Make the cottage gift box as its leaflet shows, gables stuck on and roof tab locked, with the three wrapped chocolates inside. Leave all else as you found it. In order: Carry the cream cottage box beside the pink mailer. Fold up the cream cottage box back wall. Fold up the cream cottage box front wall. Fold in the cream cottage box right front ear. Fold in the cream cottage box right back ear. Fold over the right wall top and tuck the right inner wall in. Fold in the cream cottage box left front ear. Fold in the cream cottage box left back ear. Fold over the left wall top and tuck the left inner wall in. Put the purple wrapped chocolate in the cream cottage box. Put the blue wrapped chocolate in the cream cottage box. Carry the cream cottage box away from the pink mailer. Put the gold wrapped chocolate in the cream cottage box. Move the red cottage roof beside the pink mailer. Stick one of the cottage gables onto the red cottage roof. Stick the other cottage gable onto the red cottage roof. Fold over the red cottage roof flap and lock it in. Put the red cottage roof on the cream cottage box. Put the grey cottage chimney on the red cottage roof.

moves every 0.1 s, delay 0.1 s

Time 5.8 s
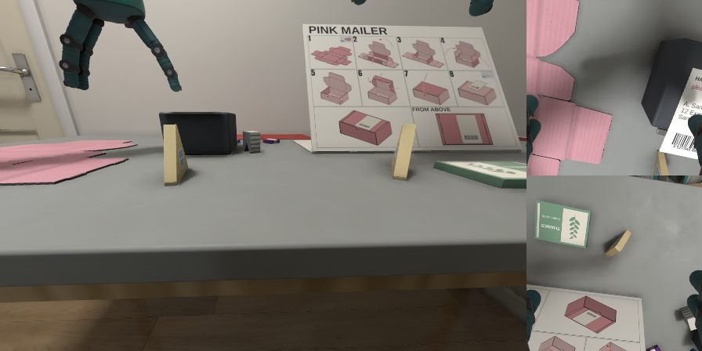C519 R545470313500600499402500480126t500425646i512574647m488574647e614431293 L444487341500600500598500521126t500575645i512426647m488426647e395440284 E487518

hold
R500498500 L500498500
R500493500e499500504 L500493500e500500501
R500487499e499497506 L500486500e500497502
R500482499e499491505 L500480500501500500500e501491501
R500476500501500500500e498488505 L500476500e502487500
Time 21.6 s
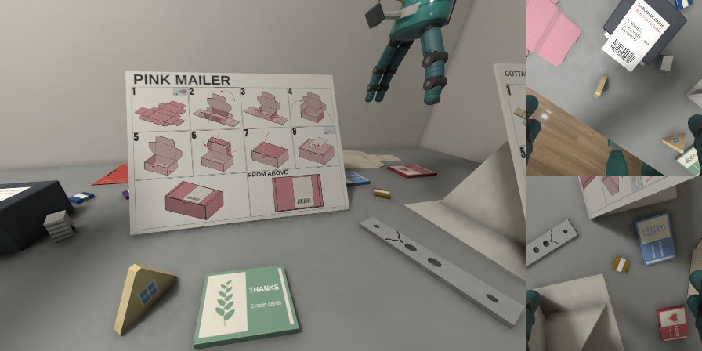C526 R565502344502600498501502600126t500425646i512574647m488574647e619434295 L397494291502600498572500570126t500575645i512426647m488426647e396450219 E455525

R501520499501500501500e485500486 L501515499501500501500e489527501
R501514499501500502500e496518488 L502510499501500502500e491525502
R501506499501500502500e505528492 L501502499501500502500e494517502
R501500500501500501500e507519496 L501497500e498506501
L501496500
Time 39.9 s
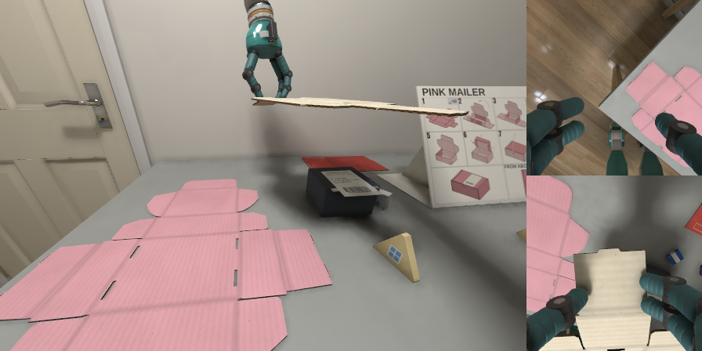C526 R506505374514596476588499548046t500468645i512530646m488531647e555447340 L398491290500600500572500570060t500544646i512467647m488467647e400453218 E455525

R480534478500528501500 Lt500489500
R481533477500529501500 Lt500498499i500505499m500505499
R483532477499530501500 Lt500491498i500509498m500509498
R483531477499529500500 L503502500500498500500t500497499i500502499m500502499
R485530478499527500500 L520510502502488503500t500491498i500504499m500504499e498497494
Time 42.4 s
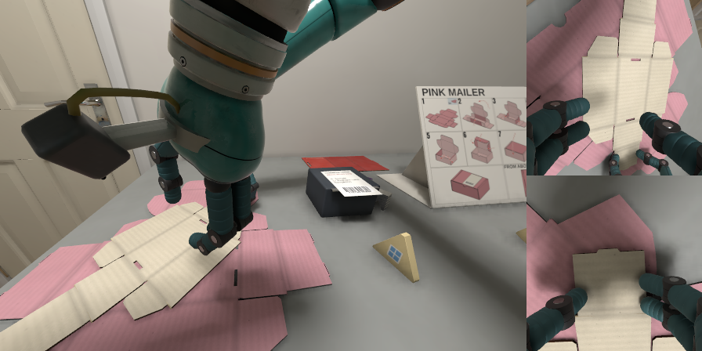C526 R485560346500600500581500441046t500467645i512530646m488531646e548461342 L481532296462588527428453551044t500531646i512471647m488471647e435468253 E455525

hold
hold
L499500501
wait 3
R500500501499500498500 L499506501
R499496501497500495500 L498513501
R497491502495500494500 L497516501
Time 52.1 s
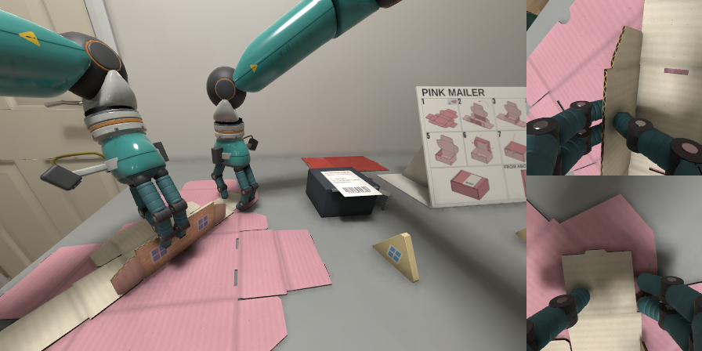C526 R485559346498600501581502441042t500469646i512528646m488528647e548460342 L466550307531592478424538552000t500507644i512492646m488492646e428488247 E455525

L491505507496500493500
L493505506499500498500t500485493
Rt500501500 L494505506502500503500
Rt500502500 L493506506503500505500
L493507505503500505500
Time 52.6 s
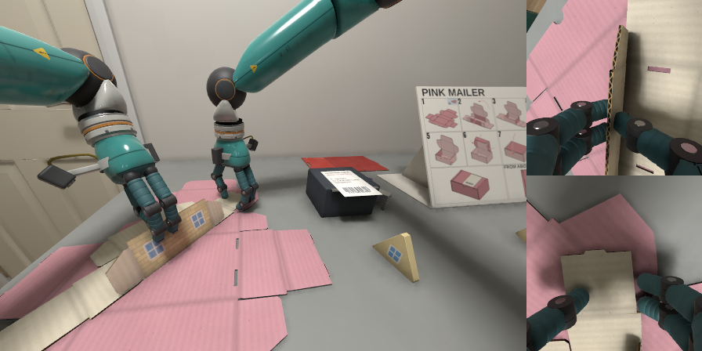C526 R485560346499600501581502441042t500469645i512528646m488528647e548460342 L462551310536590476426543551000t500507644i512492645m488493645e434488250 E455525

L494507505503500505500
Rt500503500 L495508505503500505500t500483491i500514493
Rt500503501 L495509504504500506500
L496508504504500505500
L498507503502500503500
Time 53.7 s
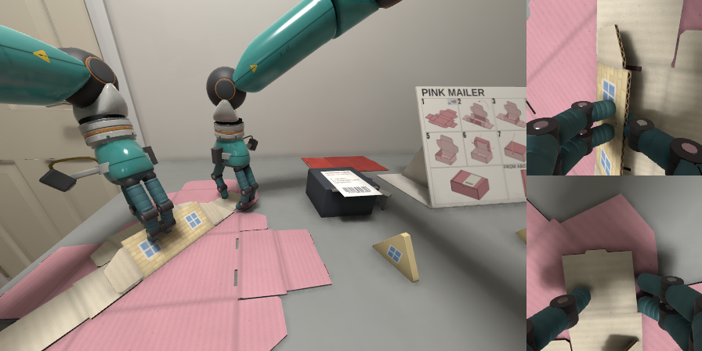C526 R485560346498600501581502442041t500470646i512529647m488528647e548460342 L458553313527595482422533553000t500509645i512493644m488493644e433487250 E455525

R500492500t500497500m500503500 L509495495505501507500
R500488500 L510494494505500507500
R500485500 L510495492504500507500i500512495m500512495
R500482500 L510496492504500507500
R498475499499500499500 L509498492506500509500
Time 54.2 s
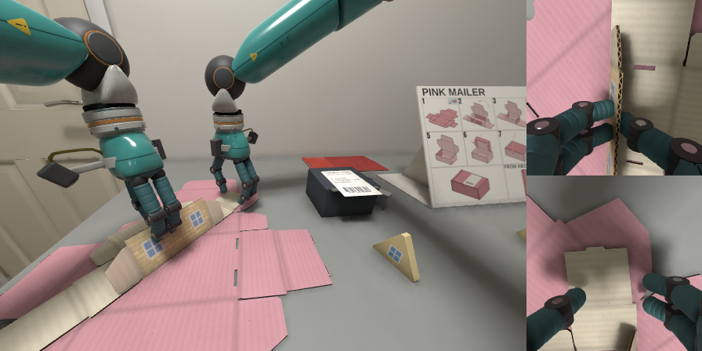C526 R485555345499600501581501442050t500466645i512533646m488533646e549457342 L462550310515598490419519556000t500508645i512493645m488494645e426484246 E455525

R494468498499500498500 L510499493507500510500i500513494m500514494
R483470495497500495500 L510500493507500511500
R471475492495500492500 L510502493508500511500
R460480488493499490500 L510503493508500511500
R454483486492499488500 L509503493507500511500
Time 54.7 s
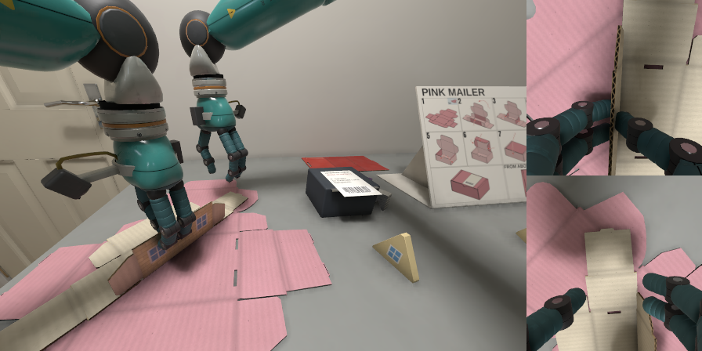C526 R478540344506600496581493442050t500466645i512533646m488533646e543452340 L467550306496600503418495557000t500507645i512493645m488493645e423481245 E455525

R453485486492499488500 L509504494506500511500
R456487486492499489500 L509505494506500510500
R462491488493499490500 L508507494506500509500
R468497491495500492500 L508508495506500509500
R479505494497500495500 L507508495506500510500
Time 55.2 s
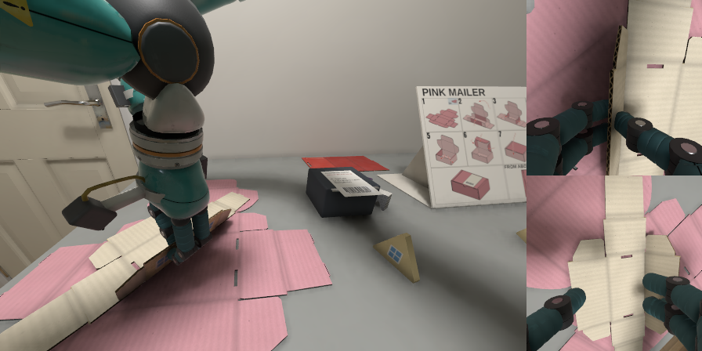C526 R455531336527594482578467447050t500466645i512533646m488533646e509459329 L471551303477596516421472555000t500507644i512493646m488493646e427479248 E455525

R491512498 L506509496507500510500t500483491i500515493m500515492
R498510501500500500500 L505510496507500510500
L505511496506500510500
L502508498503500506500
hold
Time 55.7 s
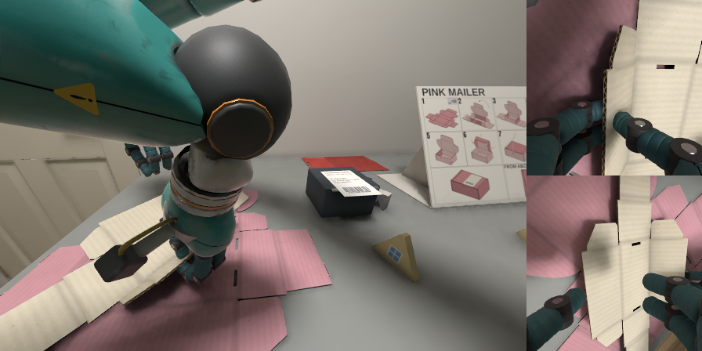C526 R449534335531592479576462448050t500466645i512533646m488533646e499465322 L475555301460587529429450549000t500507644i512492646m488492646e434480252 E455525

hold
hold
R499509501499500499500t500502500i500498500m500498500
R499518501498500498500t500503500
R499521500498500497500t500502500
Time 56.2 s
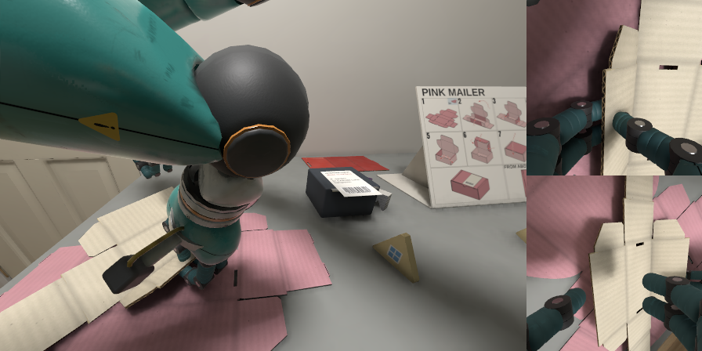C526 R449537335532592478576461448048t500467645i512532646m488532646e498467321 L475556301458586530430449549000t500507644i512492646m488492646e435480252 E455525

R499519501499500497500t500504500i500497500m500497500
R499518500t500499500i500499500m500499500 Lt500484492i500516492m500517491
R500518499499500499500t500499500
R502515499i500501500m500501500
R503513499500500499500
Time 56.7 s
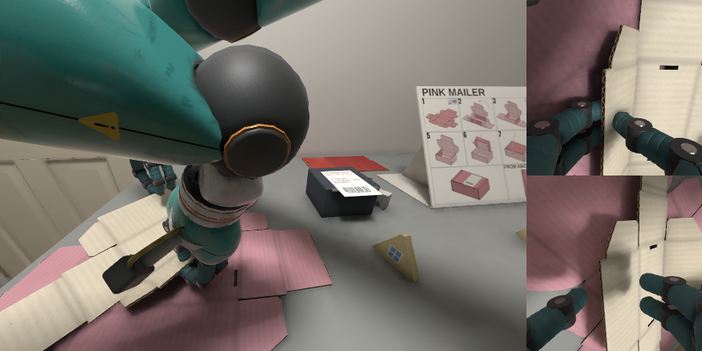C526 R449547334535590475575457449045t500468645i512530647m488530646e492477314 L475556301458586530430449549000t500507644i512492646m488492646e435480252 E455525

R501507501
hold
R500500500
hold
hold
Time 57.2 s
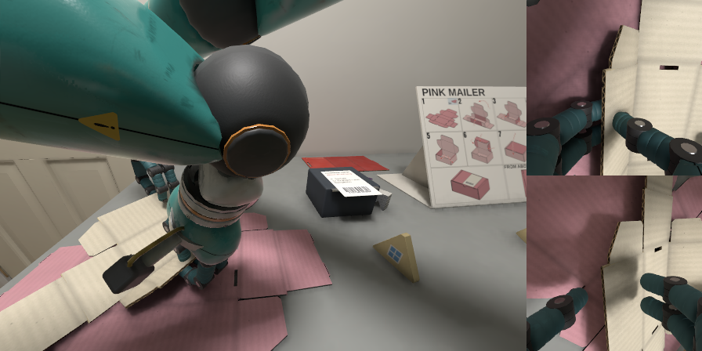C526 R450549334536590476574457449046t500468645i512531647m488531646e492479314 L475556301458586530430449549000t500507644i512492646m488492646e435480252 E455525

Rt500504500i500496500m500496500
Rt500505500i500495500
Rt500505500i500495500m500495500
Rt500505500i500495500m500496500
Rt500505500i500495500m500496500 Lt500485492i500517491
Rt500505500i500495500m500496500
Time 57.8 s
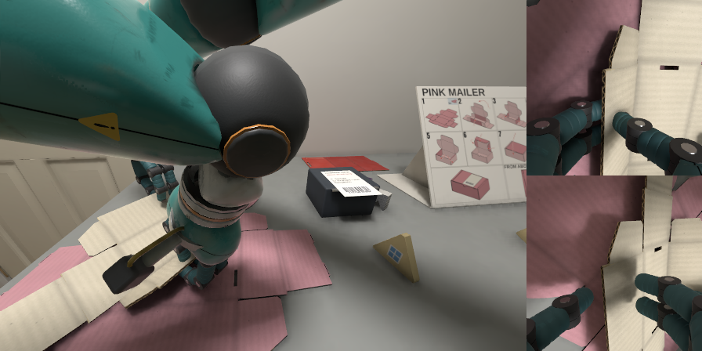C526 R449549334536590476574457449035t500474645i512525646m488526646e492479314 L475556301458586530430449549000t500507644i512492646m488492646e435480252 E455525

Rt500505500i500495500m500496500
Rt500505500i500495500m500496500
Rt500505500i500495500m500496500
Rt500505500i500495500m500496500
Rt500505500i500495500m500496500
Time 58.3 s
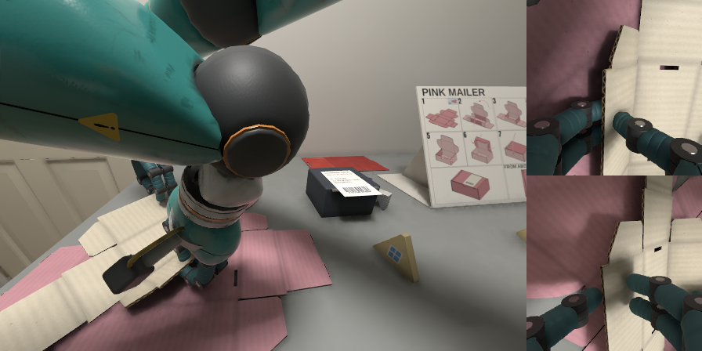C526 R449549334536590476574457449021t500481645i512518647m488520646e492479314 L475556301458586530430449549000t500507644i512492646m488492646e435480252 E455525

Rt500505500i500495500m500496500
Rt500505500i500495500m500496500
Rt500505500i500495500m500496500
Rt500500499i500499500m500496500
Rt500499499i500500499m500496500
R500501500m500496500
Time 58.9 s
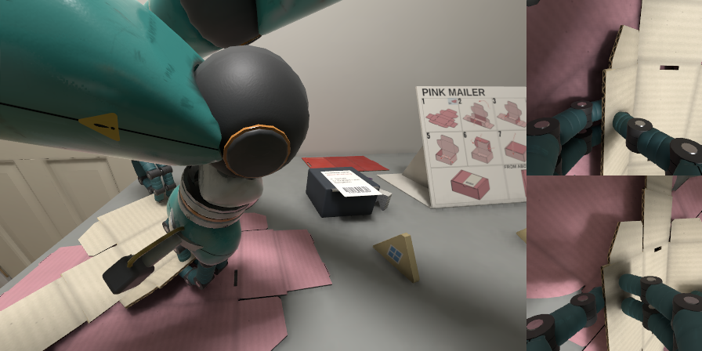C526 R449549334536590476574457449009t500487646i512512647m488513646e492479314 L475556301458586530430449549000t500507644i512492646m488492646e435480252 E455525

Rm500495500
Rt500508497i500494498m500496498
Rt500517493i500488496m500490496
Rt500522489i500483493m500485492 Lt500485493m500518491
Rm500484492
Rt500517491i500482492m500483492
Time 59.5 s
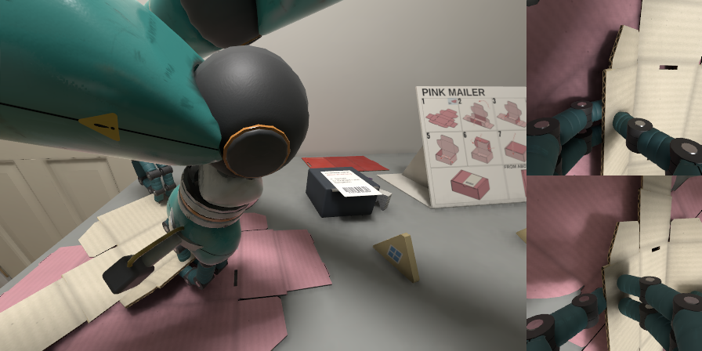C526 R450549334536590476574456449003t500491644i512511646m488511646e492479314 L475556301458586530430449549000t500507644i512492646m488492646e435480252 E455525

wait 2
L499501500t500492497i500509496m500509496
L499500500t500501500i500501500m500501500
L500498499t500501500i500499500m500499500
L502496498t500503500i500498500m500498500
L506494496t500503499i500496499m500496499
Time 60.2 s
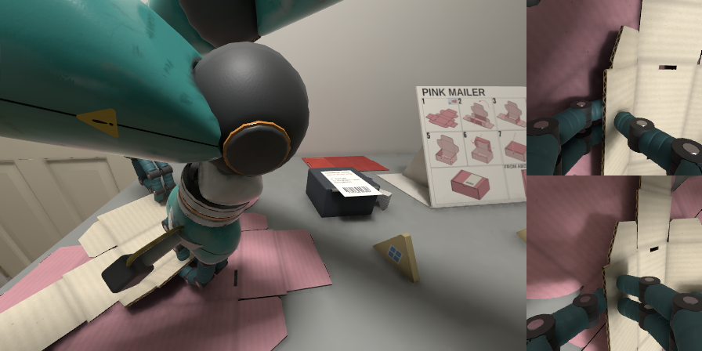C526 R450549334537590475574456449002t500491644i512510646m488510646e492479314 L475555300458586530430449549001t500509644i512491647m488491647e435480252 E455525

L509492494500500500500t500508500i500491500m500492500
L512490492t500511501i500490500m500490500
L513488492
L508492495
L503498498
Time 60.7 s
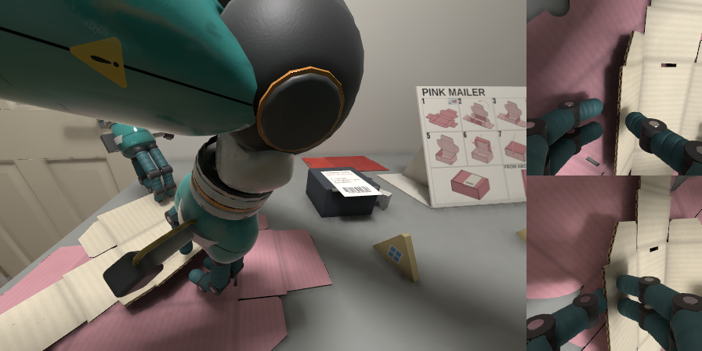C526 R450549334536590475574456449002t500491644i512510646m488510646e492479314 L480550297458586530430449549022t500520645i512481646m488481646e437478253 E455525

hold
hold
R499501501503500504500 L495492500497500496500t500505500i500495500m500495500
R500500500505500508500 L490483500494500491500t500513500i500487500m500487500
R502497499506500510500 L487479500493500490500t500520500i500480500m500480500
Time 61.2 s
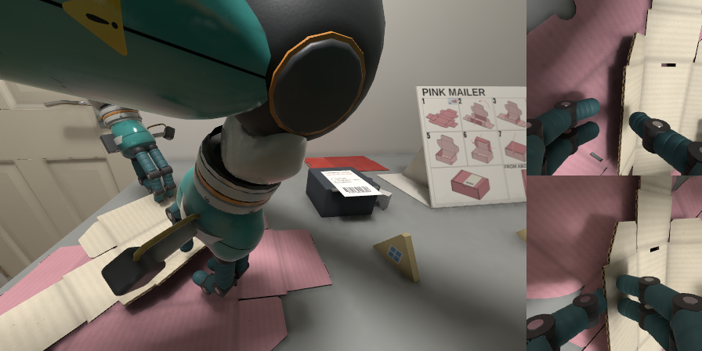C526 R450549334535591477575458449002t500491644i512510646m488510646e494477316 L480549296460587528428451550027t500523645i512478647m488479646e436477253 E455525

R503498498507500511500e529472526 L483480499491504490500t500525500i500475500m500475500
R504499497508500513500 L478479498489509489500t500525500i500474500m500474500
R505499496509500514500 L471482497488517491500t500518500m500481500
R506500495509500515500 L465488496488526494500
R506501495509499515500 L462492496489533497500
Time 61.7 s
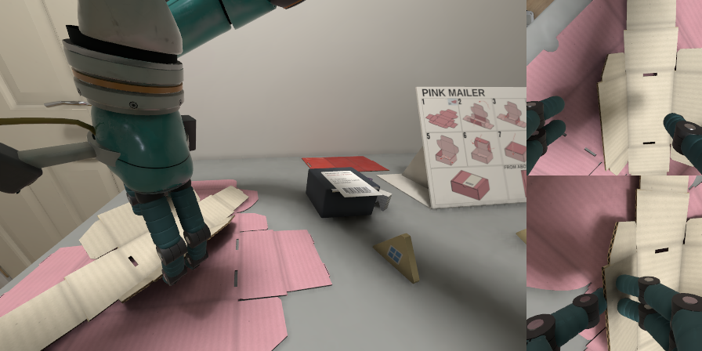C526 R451549333515598490581482444002t500491644i512510646m488510646e511463330 L470538295480597515430475567092t500555646i512446647m488446647e420471244 E455525

R506501495510499514500t500516492 L460495496490538498500
R507502495509500514500 L459497496491541498500
R507504495509500514500 L458497496492541498500i500499500
R508505495509500514500 L459498496493541497500
R508505495509500514500 L459498495494541497500
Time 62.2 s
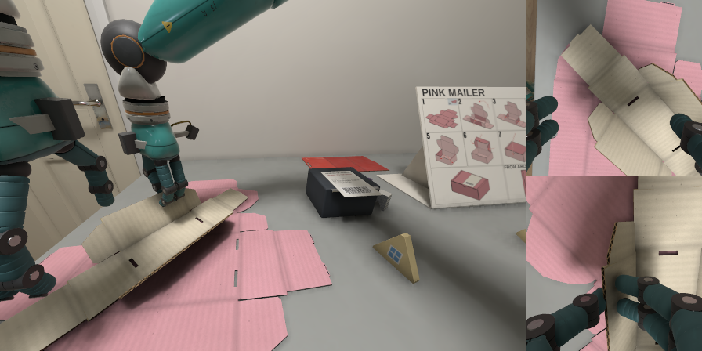C526 R454549331489599508582514444001t500491644i512509646m488509646e525454336 L448535293492599506490493599099t500559646i512443647m488442647e406468231 E455525

R508505495510500515500 L462500496495538497500
R509505494510500515500 L467503497496534496500
R510506494509500514500 L477509497497524497500
R509508494509500514500m500488494e515517507 L487516499499514499500
R508507495e508512504 L494514500500506500500
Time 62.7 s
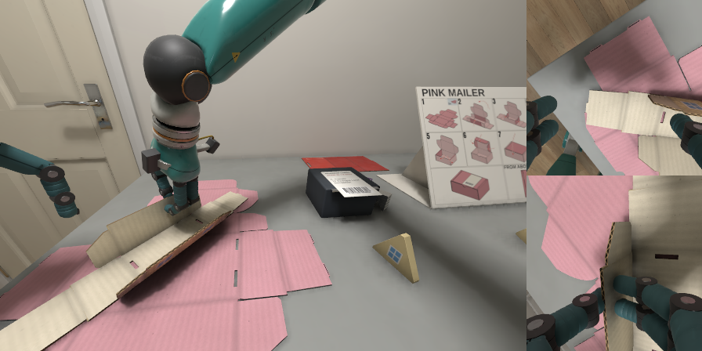C526 R458551328464590525574544450000t500490644i512506644m488506644e534455339 L429536291500600500551500586100t500559646i512442647m488442647e400470222 E455525

R506506496500500500500t500519491i500488494m500491496e501502501 L498506500
R505505497497500494500
R506506496495500492500
R505507497495500492500
R505507497495500492500
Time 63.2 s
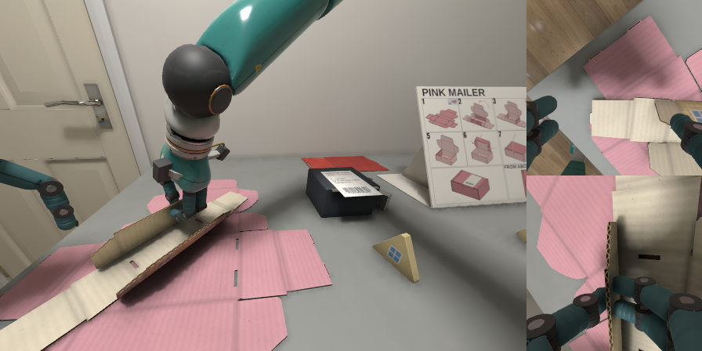C526 R462552325463589525574545450000t500491644i512505644m488506644e536455340 L428540291500600500556500583100t500559646i512442647m488442647e400471222 E455525

R505508497495500492500
R504509497495500492500
R503507498496500494500t500515492i500486493m500488494
hold
R500504500500500498500
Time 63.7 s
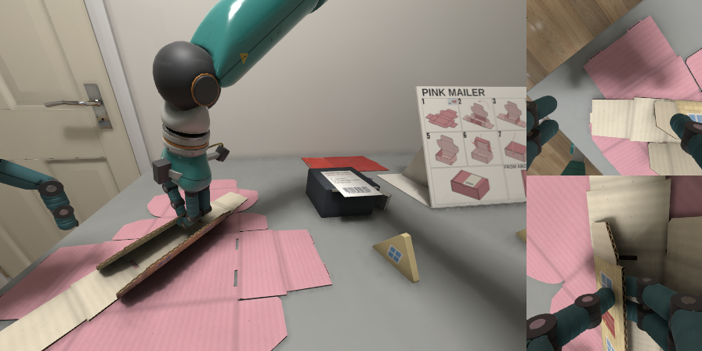C526 R465554323473595517578532446000t500493643i512508645m488508645e533453339 L428540291500600500556500583100t500559646i512442647m488442647e400471222 E455525

Rt500514493i500484492
hold
R498501502498500496500e492496497
R494498504496500493500
R491496507495500492500
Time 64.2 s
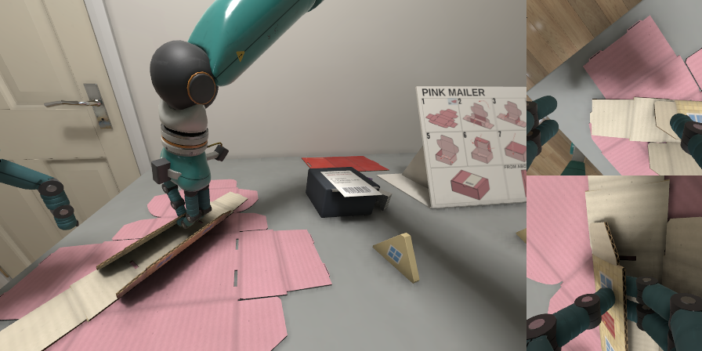C526 R464554324476596517579530446000t500493643i512508645m488508645e532452338 L428540291500600500556500583100t500559646i512442647m488442647e400471222 E455525

R489496508495500491500
R489497508495500491500e484499494
R489499508495500492500e484502494
R489501508494500491500
R490504507493500489500
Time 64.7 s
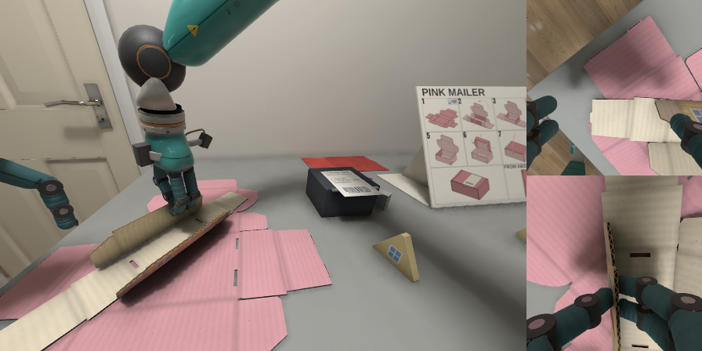C526 R460551327489599508582513444000t500492643i512507644m488507644e526450336 L428540291500600500556500583100t500559646i512442647m488442647e400471222 E455525

R493505504494500491500
hold
hold
R501507499m500490496 L498510503
R500508500 L497519505500501500500
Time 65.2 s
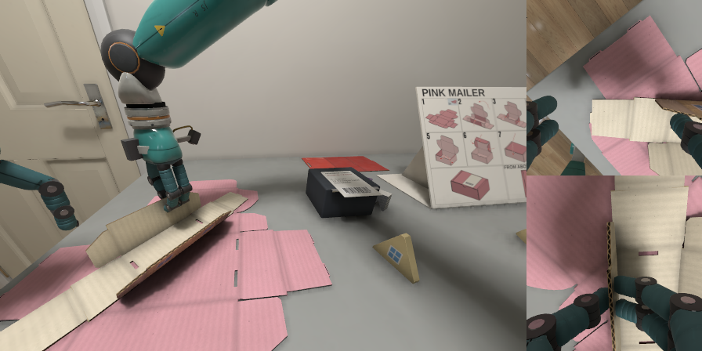C526 R457551329500600500582500443000t500492644i512506644m488506644e521454334 L428540291500600500556500583100t500559646i512442647m488442647e400472222 E455525

R500509500 L496523506
R501510500 L496523506
L499524503
Rt500517491i500489496m500489496 L504524500
L507516498
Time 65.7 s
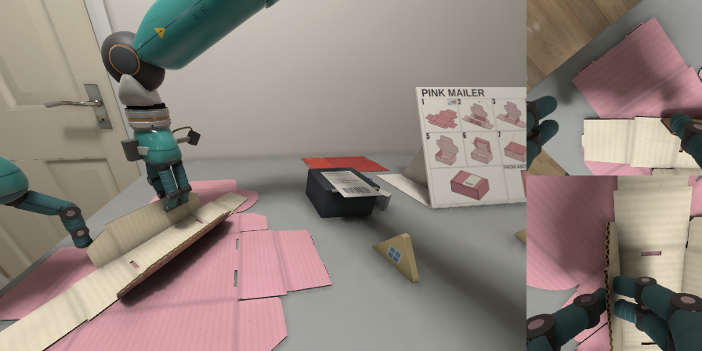C526 R456552329499600501582501443000t500491644i512505643m488506643e520454334 L427552293500600500557500582100t500559646i512442647m488442647e402478224 E455525

L508507496
L510502494
L511501493
L511499495
L512498498
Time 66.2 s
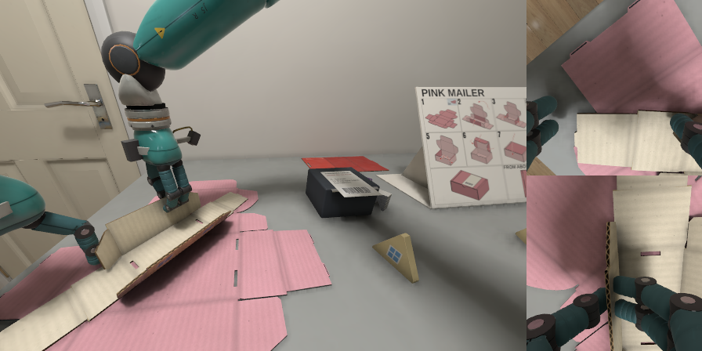C526 R457552329499600501582501443000t500491644i512506643m488506644e520454334 L431557290500600500556500583100t500559646i512442647m488442647e402481223 E455525

L512498501
L513499503
L512499506
L511500508t500502499
L508500511
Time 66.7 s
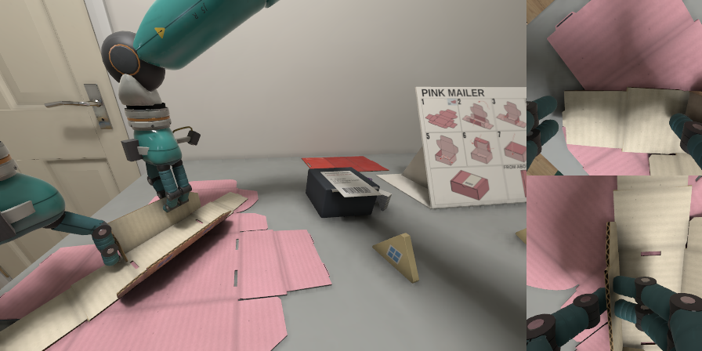C526 R456552329499600501582501443000t500491644i512506643m488506644e520454334 L438556291500600500556500583099t500558646i512442647m488442647e404481226 E455525

L507500512
L504499509
L501499506
hold
Lt500502500
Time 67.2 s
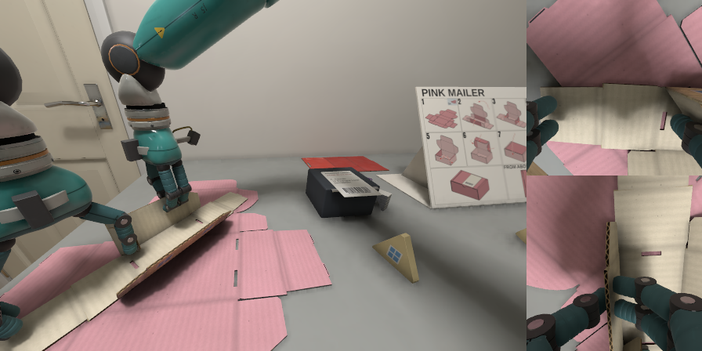C526 R456552329499600501582501443000t500491644i512505643m488506644e520454334 L441556295500600500557500582099t500559645i512442647m488442647e407481230 E455525

hold
hold
L500500501
hold
L499500502
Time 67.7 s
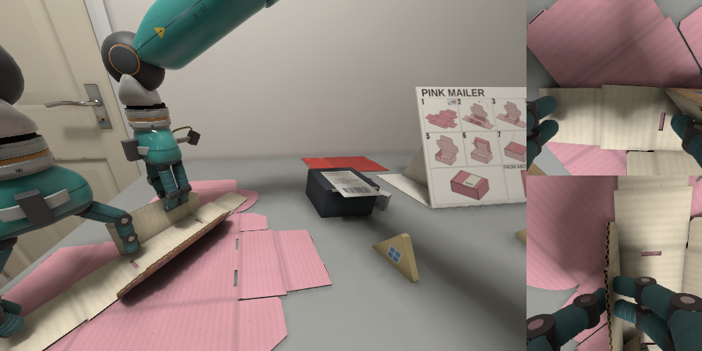C526 R456552329499600501582501443000t500491644i512505643m488506644e520454334 L441556295500600500557500582100t500559645i512442647m488442647e407481230 E455525

hold
hold
hold
L500496494
L501491487
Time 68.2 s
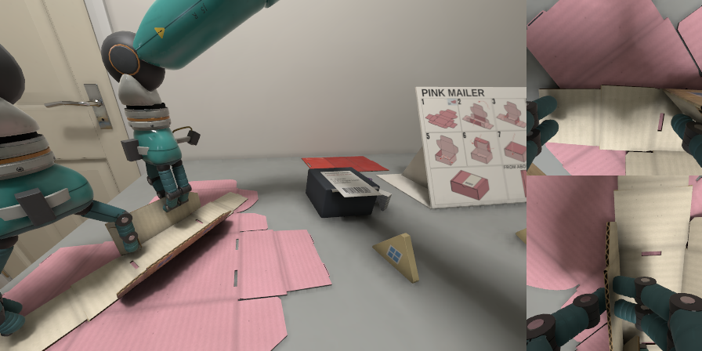C526 R456552329499600501582501443000t500491644i512505643m488506644e520454334 L441555295500600500557500582100t500560645i512442647m488442647e407481230 E455525

L501484482
L503479479
L512481473501500503500t500499500
L521488467502500507500
L527499470503500510500e501491504
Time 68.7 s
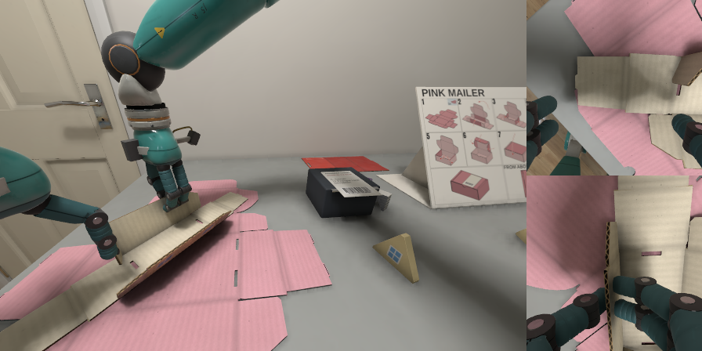C526 R456552329499600501582501443000t500491644i512505643m488506644e520454334 L445546283497600502557500582101t500560645i512442647m488442647e401476223 E455525

L528510477504500510500
L519522488503500510500
L507528499503500509500
L496524506502500506500
L489516509
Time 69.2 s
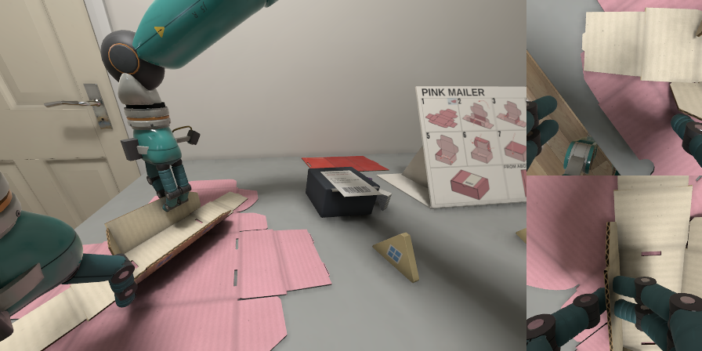C526 R456551329499600501582501443000t500491644i512505643m488506644e520454334 L454555275479597509556504583100t500559645i512442647m488442647e405477229 E455525

L486508510
L485503511
L485501511
L486501511
L488501511
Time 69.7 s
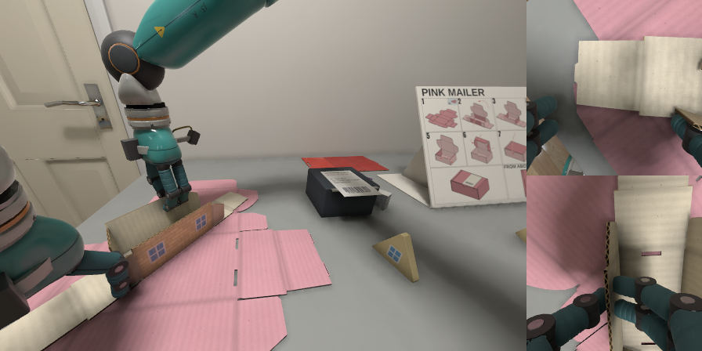C526 R456551329499600501582501443000t500491644i512505643m488506644e520454334 L446558280478597509556505582100t500559645i512442647m488442647e405479228 E455525

L491500512
L493500513500499499500
L496500513499499496500
L499500514497500493500
L502499514496500490500t500502500
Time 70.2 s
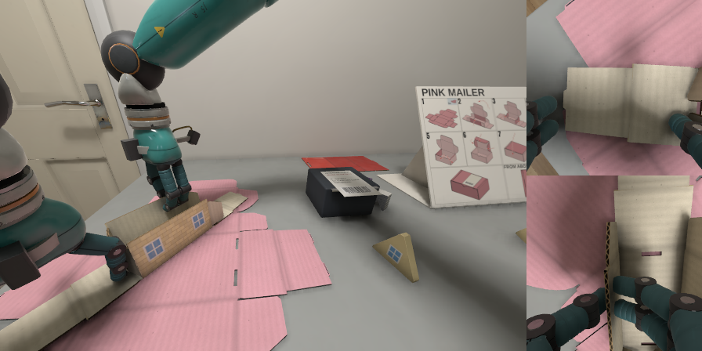C526 R456551329499600501582501443000t500491644i512505643m488506644e520454335 L443558286482598508556504583098t500558646i512442647m488442647e405479228 E455525

L505498512496500489500
L507498510496500489500t500502500
L509497507496500492500t500502500
L509496505498500495500
L507496503499500497500
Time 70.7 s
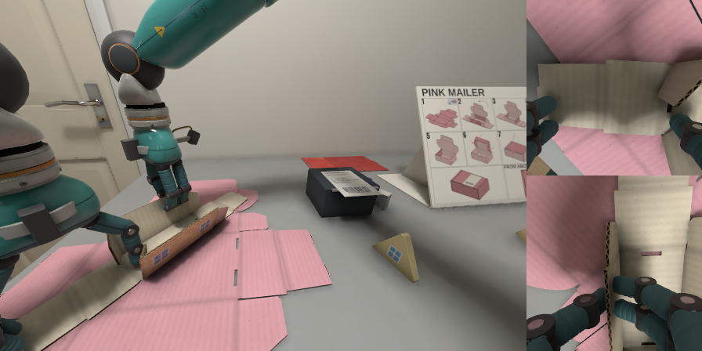C526 R456551329499600501582501443000t500491644i512505643m488506644e520454334 L447556291499600500557500582099t500558646i512442647m488442647e406481230 E455525

hold
hold
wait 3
L500501500t500502499
hold
hold
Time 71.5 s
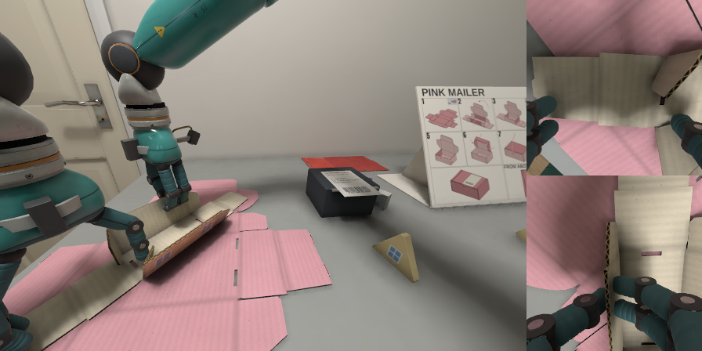C526 R456551329499600501582501443000t500491644i512505643m488506644e520454334 L448556292501600500557500582100t500559646i512442647m488442647e407481230 E455525

hold
R503508498 L495496500t500492500i500508500m500508500
R503507498 L490491500t500487501i500511500m500511500
R503507498 L487484497503500499500i500511500m500511500
L486480493505500497500t500493500i500511500m500511500
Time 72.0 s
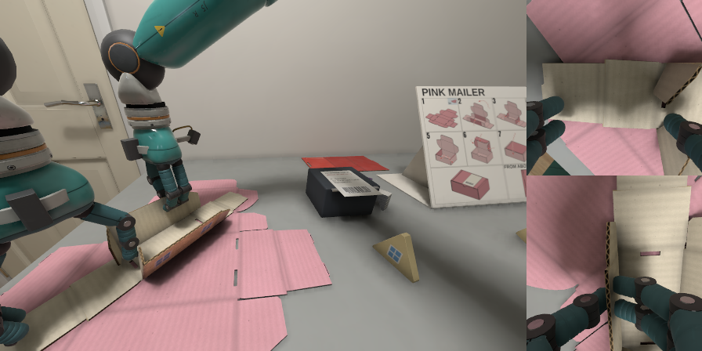C526 R457551329499600501582501443000t500491644i512506644m488506644e520454334 L445553291501600500557499582083t500551646i512450647m488450647e406479229 E455525

L482483485508500494500i500512500m500511500
R502507499 L479491477510500493500t500496500i500512500m500512500
L477496471512500492500t500494500i500510500m500510500
L477499468513500491500t500492500i500505500m500505500e478500435
L477503466513500491500t500490500i500503500m500503500
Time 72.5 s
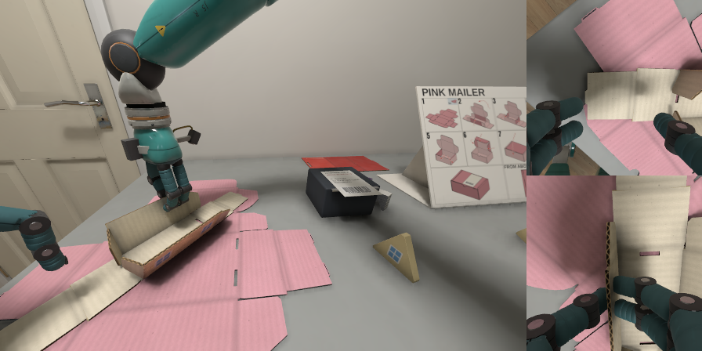C526 R457551329499600501582501443000t500491644i512506644m488506644e521454334 L434546280513597519555477580060t500543646i512466647m488466647e393477207 E455525

R502506499498500498500 L479506467513500491500t500497499i500504499m500504499
R500501502494500495500 L482509472512500491500t500491498i500509498m500510498
R498496505490500491500 L485510478511501492500t500498500i500502500m500502500
R496493508486499489500 L491510488508501494500t500491499i500504499m500504499
R494491508483498488500 L496509495506500496500t500500501i500496501m500496501
